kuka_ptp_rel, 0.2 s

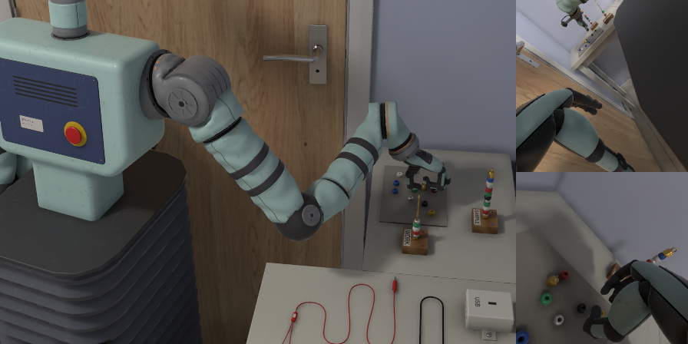R joints 4 35 24 100 38 -110 93, 370 -592 43, 0 0 -100, 25 -97 0, 11, tips 15 23 90, 15 56 91, 6 36 62. L joints -8 -2 -24 144 66 -130 10, 249 60 81, 0 0 -100, -42 91 0, 81, tips 13 10 103, 18 -89 104, 3 -90 105. Torso joints 254. Base. Camera -1062 -901 1102, 74 36 -57, 42 -91 -4

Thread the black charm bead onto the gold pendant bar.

R: PTP_REL {A1 -0.42, A2 -0.18, A3 -1.11, A4 -1.48, A5 -1.56, A6 2.74, A7 -0.22}
